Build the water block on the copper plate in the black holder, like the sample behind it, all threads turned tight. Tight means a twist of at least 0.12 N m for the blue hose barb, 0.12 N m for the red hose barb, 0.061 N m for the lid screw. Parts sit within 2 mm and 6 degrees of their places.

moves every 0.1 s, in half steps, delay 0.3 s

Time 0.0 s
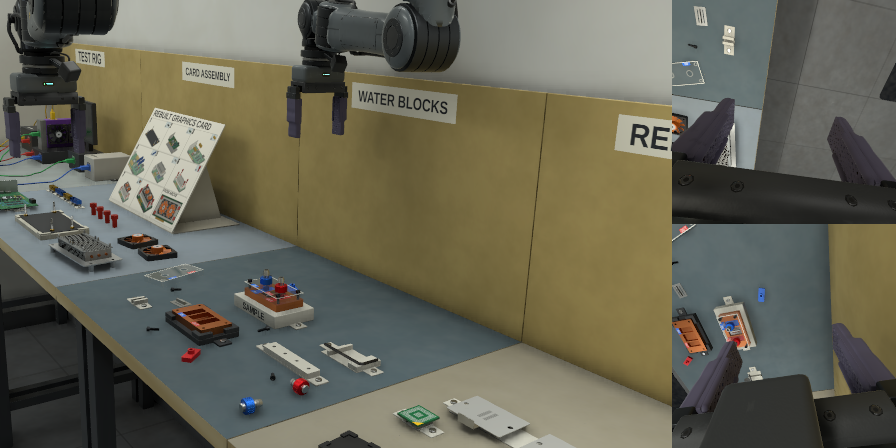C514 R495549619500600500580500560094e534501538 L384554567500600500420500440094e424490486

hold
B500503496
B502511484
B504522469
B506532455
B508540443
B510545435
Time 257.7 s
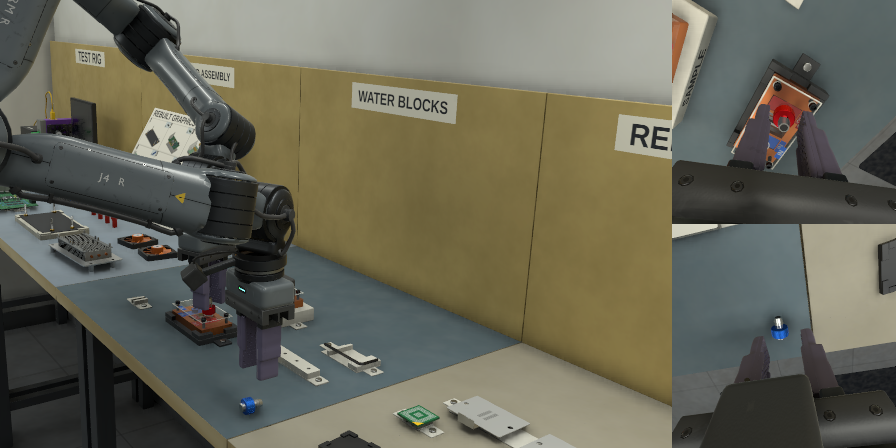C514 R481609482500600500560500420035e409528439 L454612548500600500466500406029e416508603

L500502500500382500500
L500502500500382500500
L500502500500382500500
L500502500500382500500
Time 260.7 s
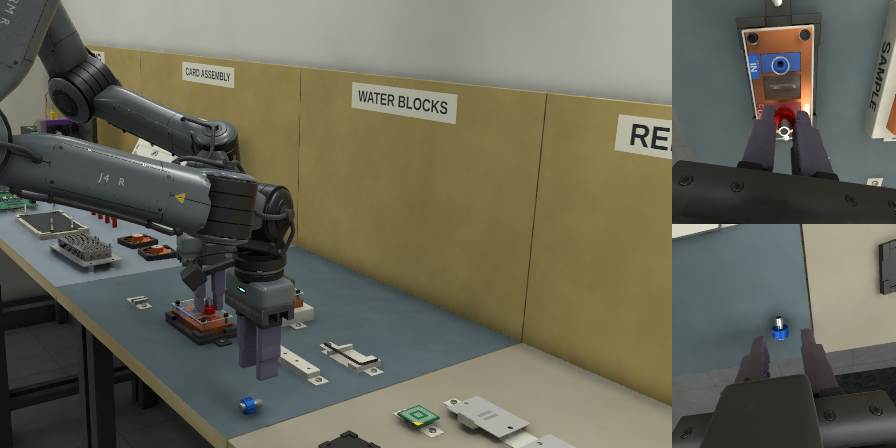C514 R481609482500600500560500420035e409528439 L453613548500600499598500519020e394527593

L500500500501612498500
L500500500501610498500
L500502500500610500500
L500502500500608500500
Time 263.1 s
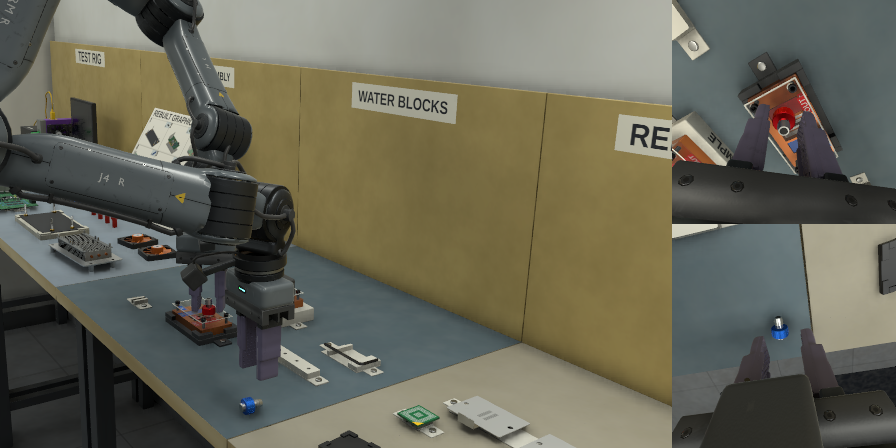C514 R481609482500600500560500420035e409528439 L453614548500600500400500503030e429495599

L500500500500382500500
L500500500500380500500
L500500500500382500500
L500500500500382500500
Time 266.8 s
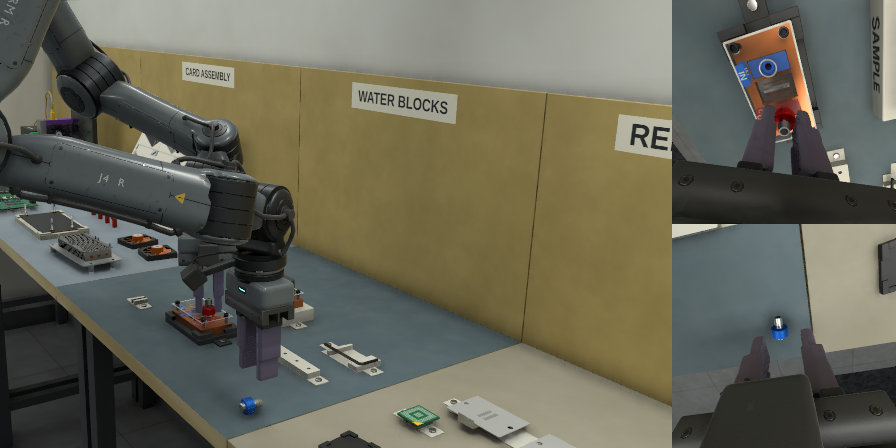C514 R481609482500600500560500420035e409528439 L453614548500600499600500497020e397524596

L500500500501608498500
L500500500500608500500
L500500500500610500500
L500500500498610499500
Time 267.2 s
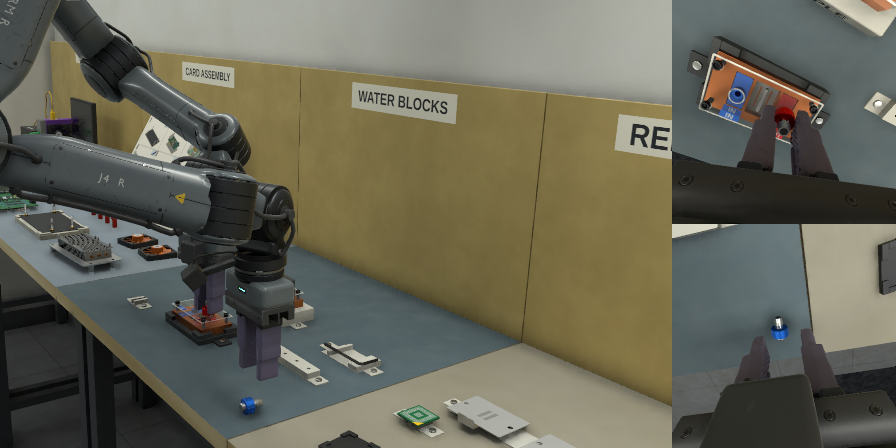C514 R481609482500600500560500420035e409528439 L453614548500600500565500424020e406517600

L500500500498608499500
L500500500501608498500
L501500498501610498500
L501500498500608500500
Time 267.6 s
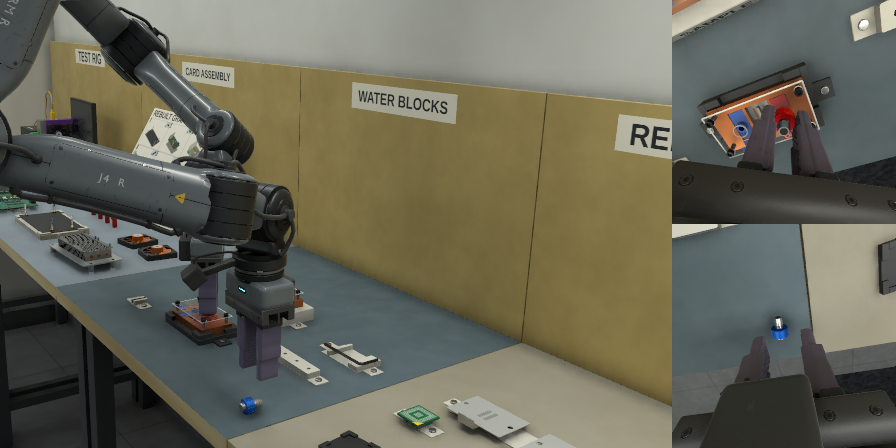C514 R481609482500600500560500420035e409528439 L453614548500600500489500401020e414510602

L501500498500608500500
L501500498500606500500
L501500498500594500500
L501500498500576500500
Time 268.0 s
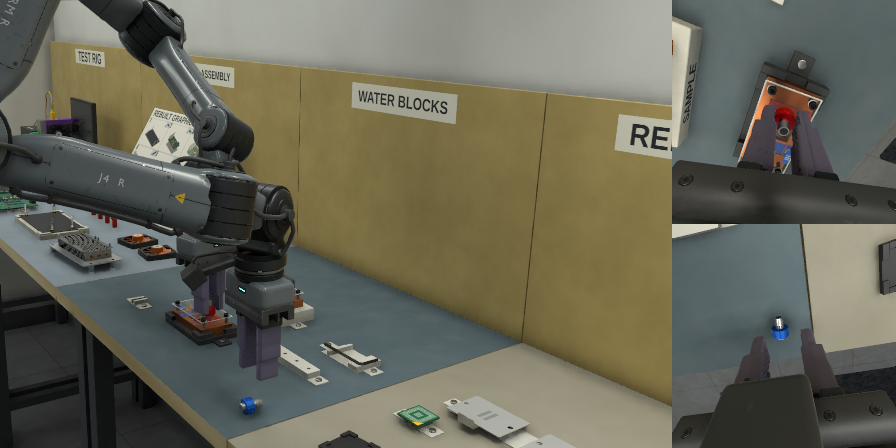C514 R481609482500600500560500420035e409528439 L453614548500600500419500441020e423501601

L501500498500556500500e512486495
L501500498498538499510e499500502
L501500498498520499500
hold
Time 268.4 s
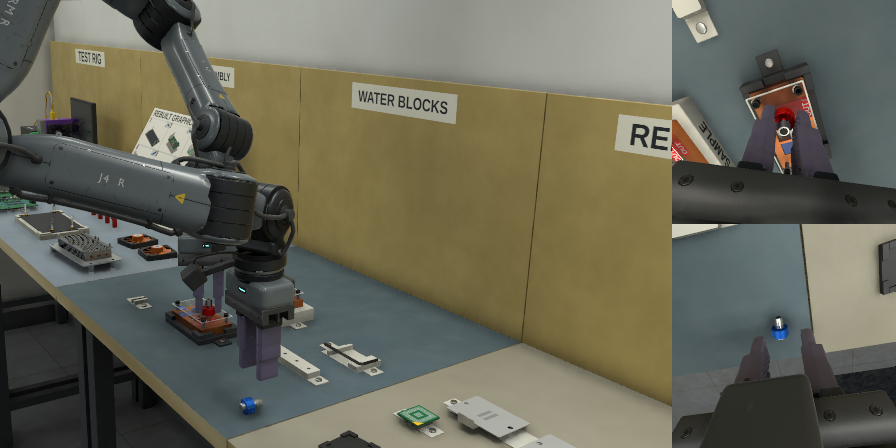C514 R481609482500600500560500420035e409528439 L453614548500600500400500496020e428496599

hold
hold
hold
L499500502500492500500
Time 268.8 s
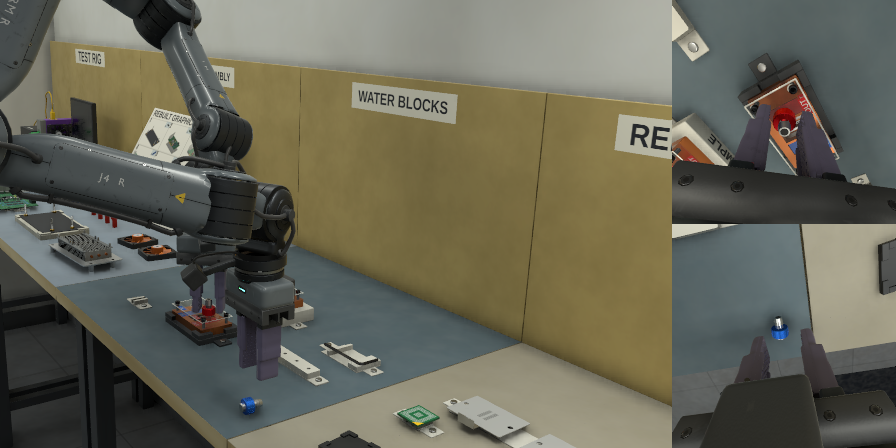C514 R481609482500600500560500420035e409528439 L454614548500600499400500505030e428496600

L500500500500450500500
L500500500500404500500
L499502502502386501500
L500500500502382501500
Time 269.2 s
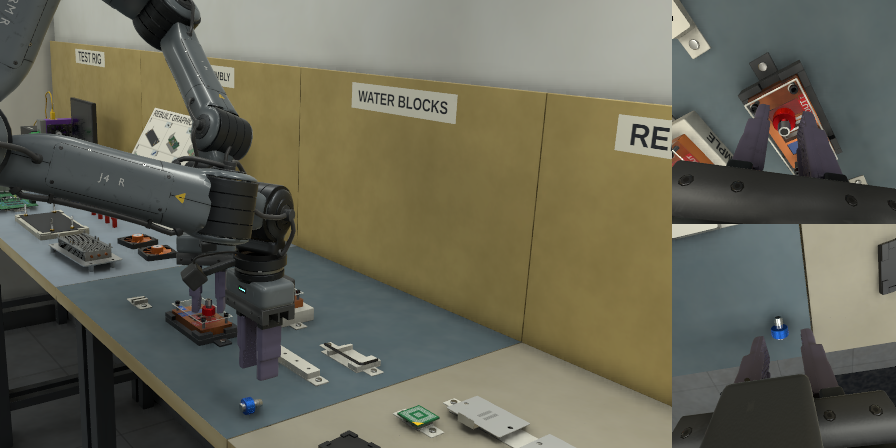C514 R481609482500600500560500420035e409528439 L454614548501600499401501489030e426498600

L500500500500382500500
L500500500500382500500
L499502502500382500500
L500502500500382500500
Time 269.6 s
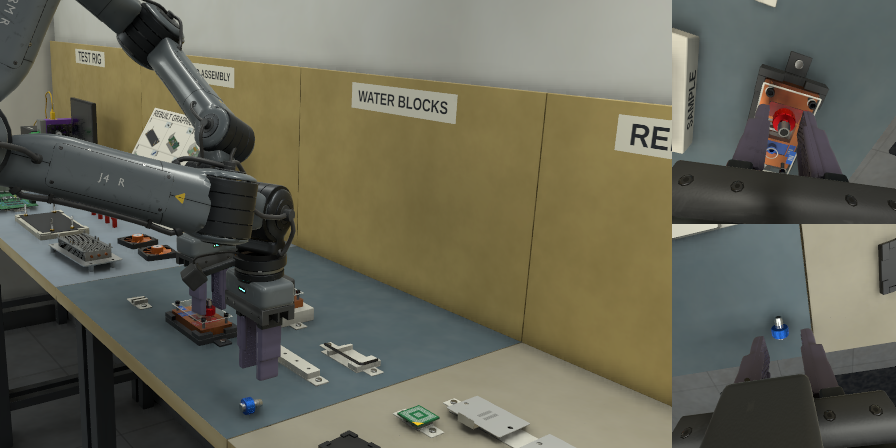C514 R481609482500600500560500420035e409528439 L454614548500600500445500416030e417507602

L498500499500382500500
L500500500500382500500
L500500500500382500500
L500500500500382500500
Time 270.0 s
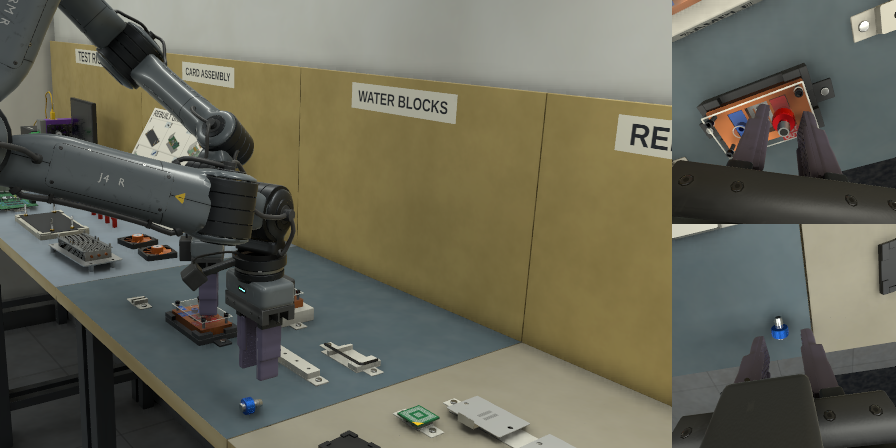C514 R481609482500600500560500420035e409528439 L453614548500600500531500405030e408515601

L500500500500382500500
L500500500500382500500
L501500498500382500500
L501500498500382500500e449536461
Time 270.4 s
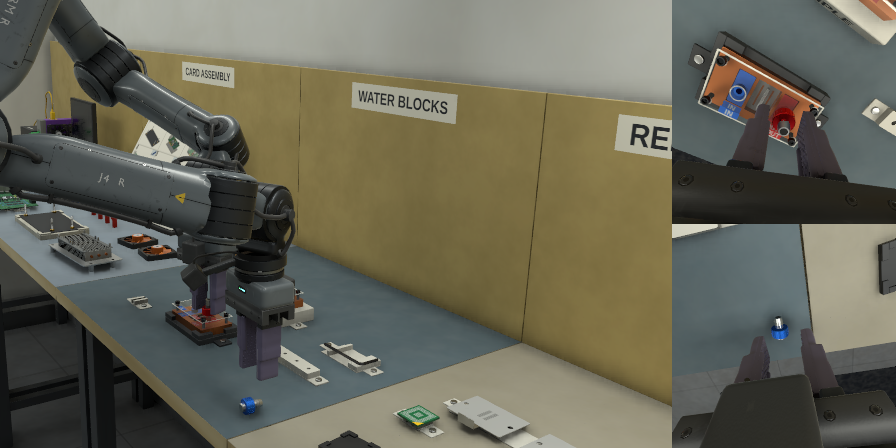C514 R481609482500600500560500420035e409528439 L453614548500600500594500465030e399523597

L501500498500382500500
L498502499500382500500
L500500500500382500500
L500500500500382500470
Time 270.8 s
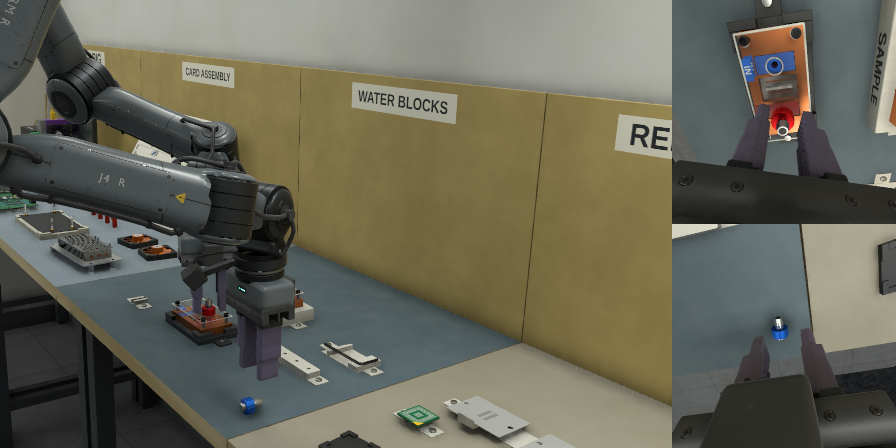C514 R481609482500600500560500420035e409528439 L454614548500600499585500552030e388531588

L501500498500382500500
L500500500500392500500
L499500502500434500500
L500500500501478498500
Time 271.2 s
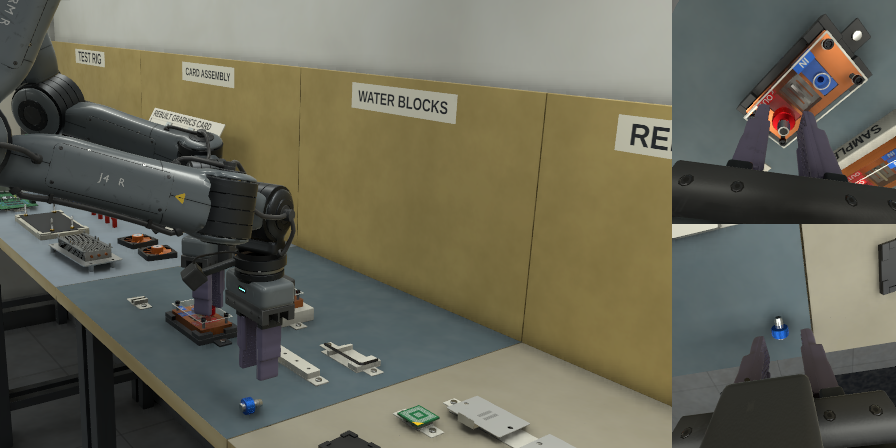C514 R481609482500600500560500420035e409528439 L454614548500600499512501599030e378536577

hold
hold
hold
hold
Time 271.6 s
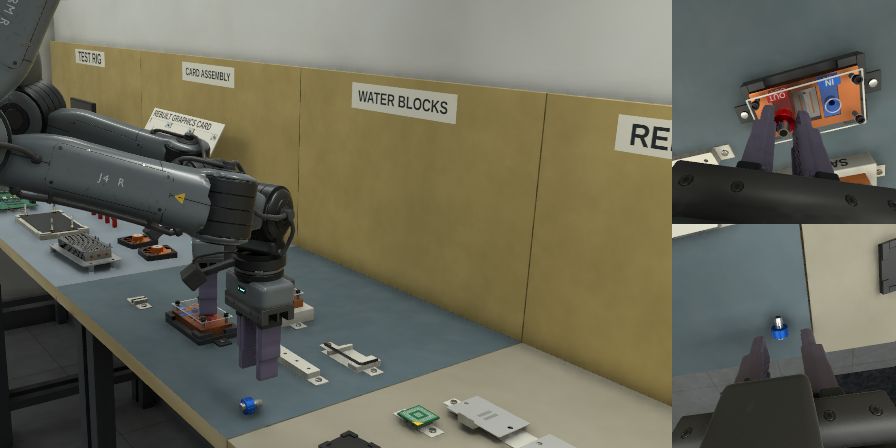C514 R480609482500600500560500420035e409528439 L453614548500600499482501598020e374537574

L503500500500550500500
L503500500501598498500
L503500500501616498500e549482551
L503498500501618498500
L504498498501618498500
L503498497501618498500
